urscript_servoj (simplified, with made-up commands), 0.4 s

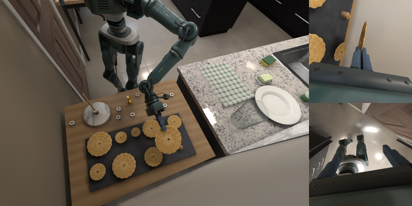R joints -15 134 55 138 -39 78 -110, 234 -169 364, 0 0 -100, 0 -100 0, 110. L joints 68 78 -99 95 3 -67 27, 489 615 142, 54 76 -36, 19 31 93, 3. Torso joints 492. Base. Camera 709 637 758, -45 -17 -88, -47 88 7
right: servoj([-0.2628, 2.3324, 0.9577, 2.4136, -0.6807, 1.3527, -1.9213])
right: rq_move(0)
left: servoj([1.1828, 1.3577, -1.7342, 1.6635, 0.0570, -1.1627, 0.4647])
left: rq_move(249)
set_torso([0.492])
set_base([0.000, 0.000, 0.0000])

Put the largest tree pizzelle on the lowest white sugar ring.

left: servoj([1.2453, 1.3906, -1.7909, 1.9622, -0.1275, -1.2714, 0.4669])
left: rq_move(255)
set_base([0.000, 0.000, 0.0001])
